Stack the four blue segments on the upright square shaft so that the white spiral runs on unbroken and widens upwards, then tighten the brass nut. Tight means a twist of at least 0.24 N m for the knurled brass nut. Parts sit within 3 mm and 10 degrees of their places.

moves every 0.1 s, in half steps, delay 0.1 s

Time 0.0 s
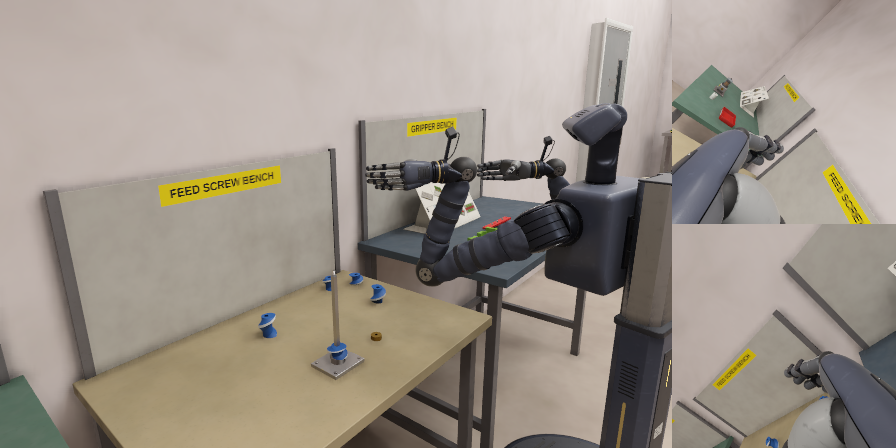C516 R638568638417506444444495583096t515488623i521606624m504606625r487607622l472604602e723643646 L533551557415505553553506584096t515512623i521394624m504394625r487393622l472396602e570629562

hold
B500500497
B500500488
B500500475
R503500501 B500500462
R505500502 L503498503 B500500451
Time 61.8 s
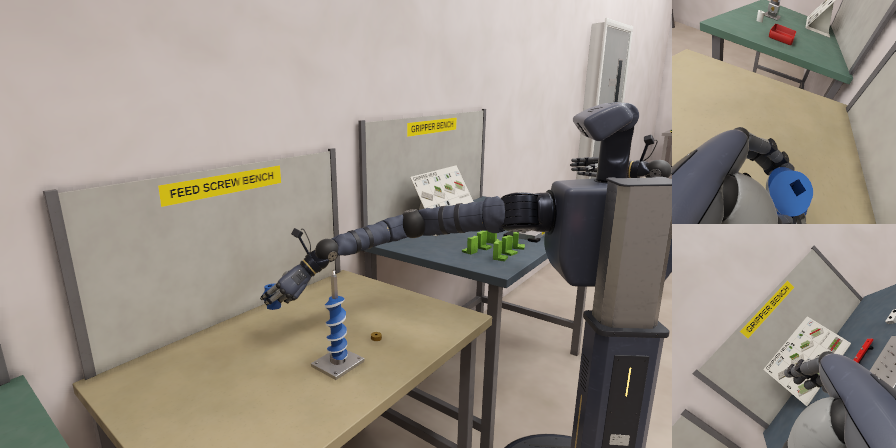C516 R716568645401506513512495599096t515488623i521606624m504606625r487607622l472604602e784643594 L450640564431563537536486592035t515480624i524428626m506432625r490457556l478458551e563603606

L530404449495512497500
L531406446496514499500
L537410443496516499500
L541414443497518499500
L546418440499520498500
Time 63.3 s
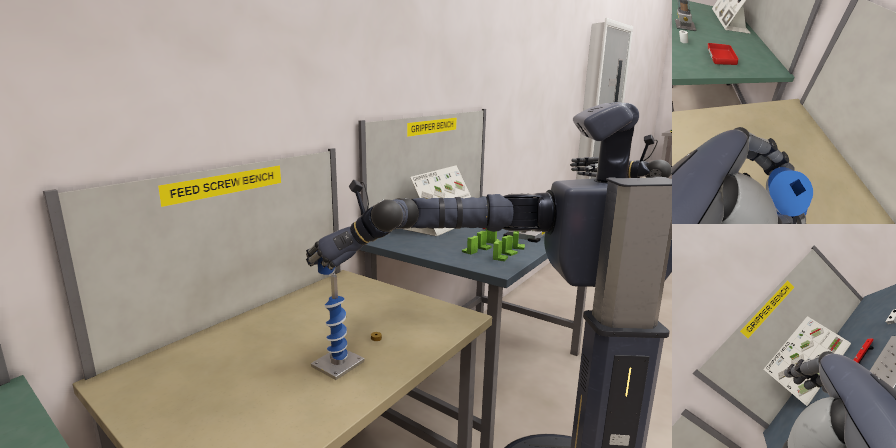C516 R716568644401506513512495599096t515488623i521606624m504606625r487607622l472604602e784643594 L493600521469560574586484549035t515480624i524428626m506432625r490457556l478458551e550586570

L514502491502506499500
hold
hold
hold
L503500516
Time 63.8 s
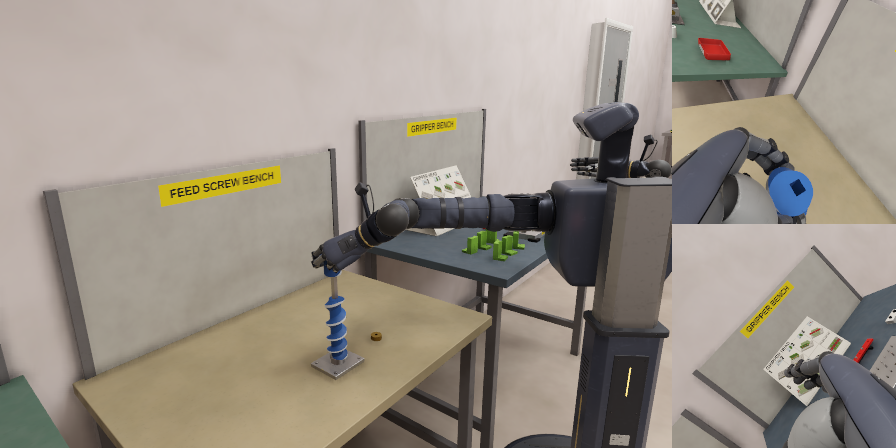C516 R716568645401506513512495599096t515488623i521606624m504606625r487607622l472604602e784643594 L495600520471559575587483546035t515480624i524428626m506432625r490457556l478458551e550586568

L504500534
L506500546
L507500548503502501500
L507502544
L506504534
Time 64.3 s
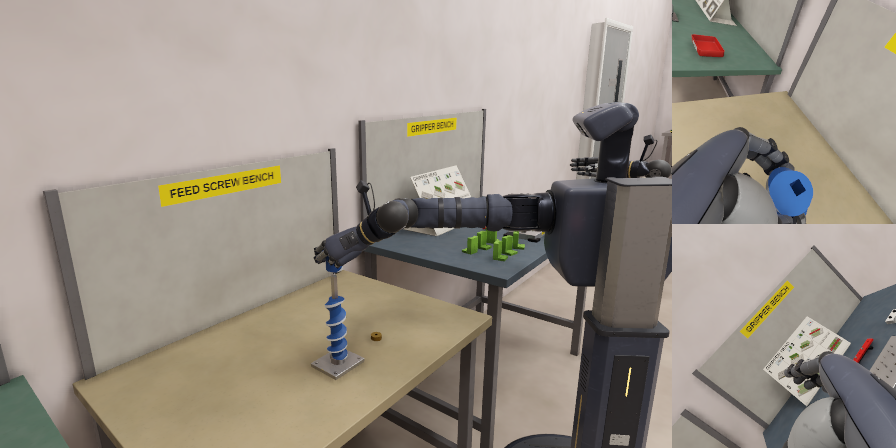C516 R716568645401506513512495599096t515488623i521606624m504606625r487607622l472604602e784642594 L496601531472558576588483545035t515480624i524428626m506432625r490457556l478458551e551588578

L504510520
L500516508
L501520502
L500522500
L500522500
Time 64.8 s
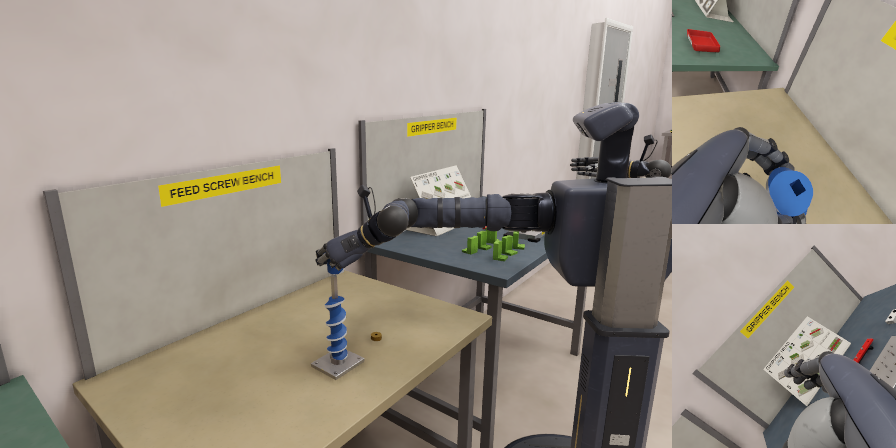C516 R716568645401506513512495599096t515488623i521606624m504606625r487607622l472604602e784642594 L497605533472558576588483545035t515480624i524428626m506432625r490457556l478458551e552589581

L500522500
L502524499
L502528499
L500542500
L500556500
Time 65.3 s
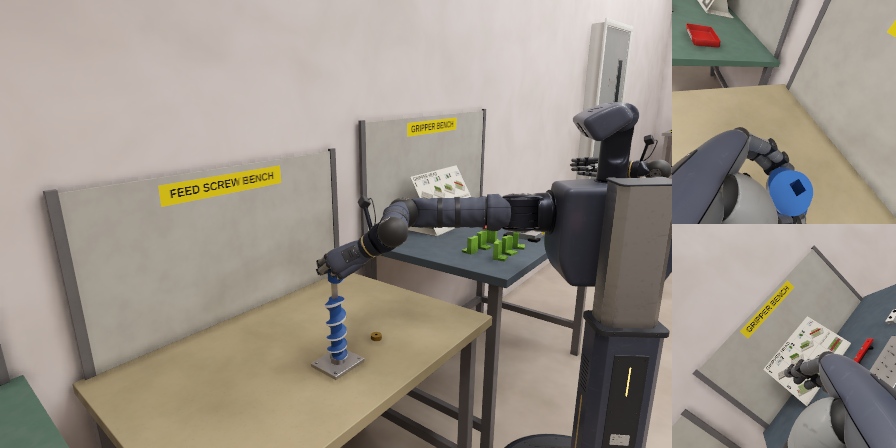C516 R716568645401506513512495599096t515488623i521606624m504606625r487607622l472604602e784642594 L497613533472558576588483545035t515480624i524428626m506433625r490457556l478458551e552589582

L500554500
L500542500
L502528499
L502520499
hold
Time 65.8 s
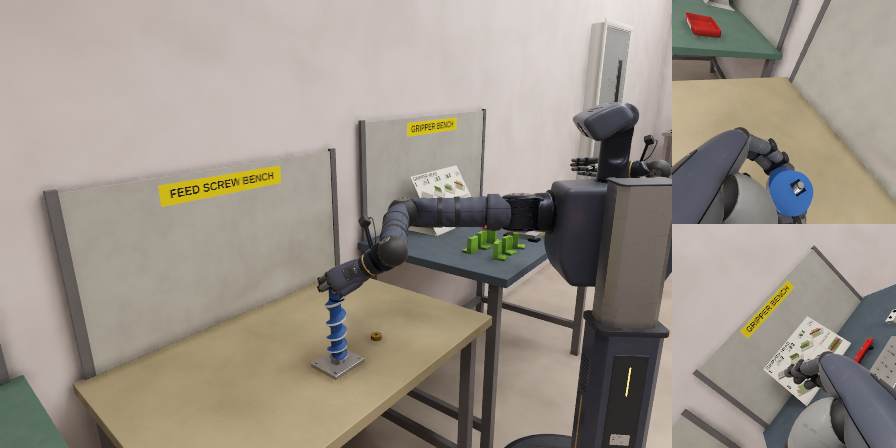C516 R716568645401506513512495599096t515488623i521606624m504606625r487607622l472604602e784643594 L497624534472558576588483545035t515480624i524428626m506433625r490457556l478458551e552589582

L500502500
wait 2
Lt501494499i500504499m500502499
Lt499500500i500500501m500501500
Lt500502500i500498500m500498500
Lt500503500i500497500m500497500
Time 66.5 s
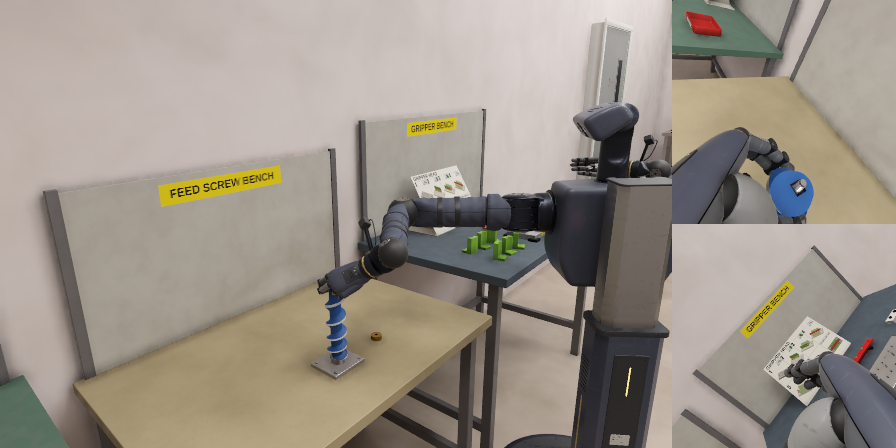C516 R716568645401506513512495599096t515488623i521606624m504606625r487607622l472604602e784643594 L497624534472558576588483545037t515482624i524427627m506432625r490457556l478458551e552589582

Lt500503500i500496499m500496500
Lt500507500i500492499m500489500r500501502l500501501
Lt500512500i500487499m500483500r500504504l501502505
Lt500509500r500501505l500502503
Lr500501503l501502505
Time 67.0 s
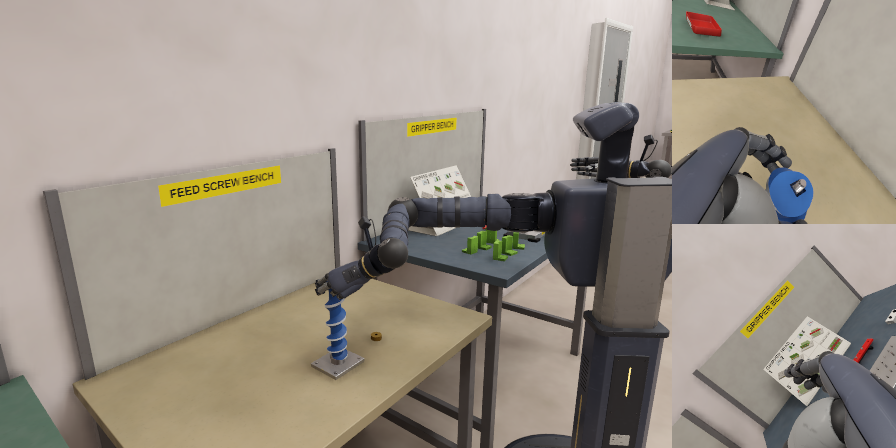C516 R716568645401506513512495599096t515488623i521606624m504606625r487607622l472604602e784643594 L497624534472558576588483545063t515493624i524414625m506415625r490460559l478460554e552589582

Lr500499505l500500503
hold
Ll500500502
Lr500500502
hold
Lr500501501l501500501
Lr500501501
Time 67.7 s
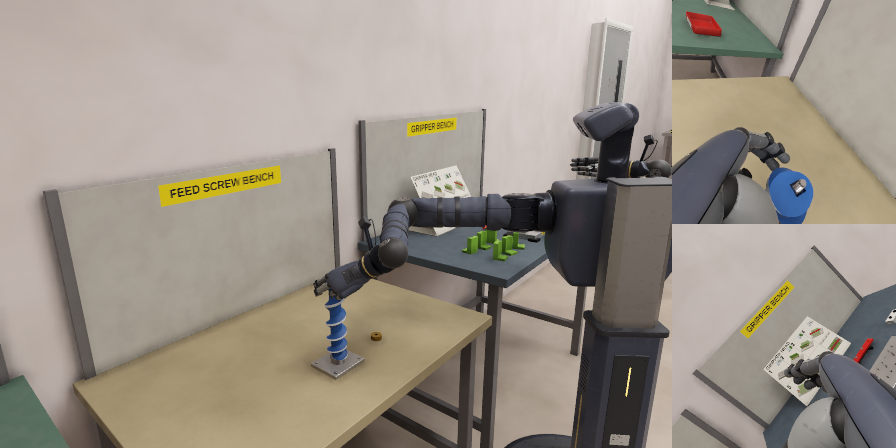C516 R716568645401506513512495599096t515488623i521606624m504606625r487607622l472604602e784643594 L497624534472558576588483545066t515494624i524412625m506413625r490460566l479460559e552589582

hold
L506496494500498500500t500504500i500496500m500496500l500501501
L517488482500494500500
L529478466498486501500
L537468451498478501500
L550466459493476498500t500491500i500510500m500509500
L569474485482480495500t500497500i499503500m500502500
